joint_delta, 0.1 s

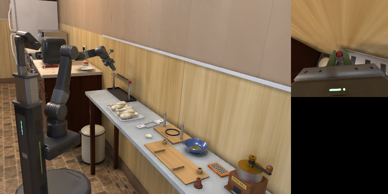R joints -10 31 58 -18 54 29, 747 -1 206, 63 -15 -76, -23 -97 0, 21. Torso joints 287. Base. Camera -1105 -1330 691, 84 45 -31, 48 -87 6

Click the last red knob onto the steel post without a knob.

R501498502500499500479
